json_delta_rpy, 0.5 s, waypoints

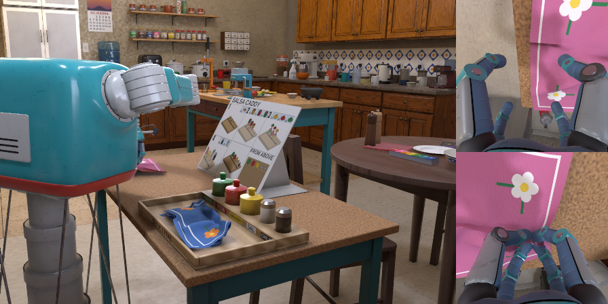R 428 48 822, -10 -11 -99, -99 -12 11, 6, tips 0 -11 121, 9 0 120, 0 9 120, -6 0 119. L 545 225 833, 8 14 -99, 13 -98 -13, 90, tips 0 52 123, 51 0 123, 0 -52 123, -51 0 123. Base. Camera -763 -839 1183, 89 39 -21, 41 -91 1

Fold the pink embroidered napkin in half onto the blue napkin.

{"right": {"grip": 0.00, "thumb": {"thumb_x": 0.0, "thumb_y": 11.9, "thumb_z": -6.6}, "index": {"index_x": -16.0, "index_y": 0.0, "index_z": -10.3}, "middle": {"middle_x": 0.0, "middle_y": -16.0, "middle_z": -10.2}, "ring": {"ring_x": 13.9, "ring_y": 0.0, "ring_z": -9.2}}, "left": {"position": {"x": 5.3, "y": -12.3, "z": -12.1}, "rotation": {"roll": -0.7, "pitch": 0.3, "yaw": 0.0}, "grip": 0.54, "thumb": {"thumb_x": 0.0, "thumb_y": -10.6, "thumb_z": -0.9}, "index": {"index_x": -11.2, "index_y": 0.0, "index_z": -0.4}, "middle": {"middle_x": 0.0, "middle_y": 11.4, "middle_z": -0.4}, "ring": {"ring_x": 10.5, "ring_y": 0.0, "ring_z": -0.5}}}
